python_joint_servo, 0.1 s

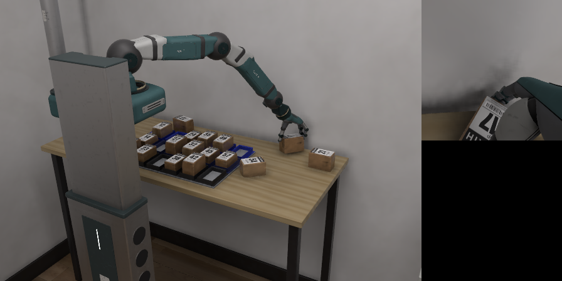R joints 28 85 55 3 14, 702 -321 66, 9 12 -99, 77 -64 -1, 92, tips 15 -6 124, 22 102 125, 5 100 126. Torso joints 862. Base. Camera -978 -1006 851, 76 50 -40, 54 -84 -3
arm.servo_j([0.496, 1.483, 0.960, 0.044, 0.251])
arm.gripper.move(0.092)
arm.move_thumb(0.015, -0.006, 0.124)
arm.move_index(0.022, 0.102, 0.125)
arm.move_middle(0.005, 0.100, 0.126)
torso.move(0.862)
base.move(0.000, 0.000, 0.000)

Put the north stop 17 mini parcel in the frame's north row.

arm.servo_j([0.483, 1.362, 1.072, 0.080, 0.198])
arm.gripper.move(0.078)
arm.move_thumb(0.014, 0.009, 0.127)
arm.move_index(0.021, 0.089, 0.128)
arm.move_middle(0.004, 0.096, 0.126)
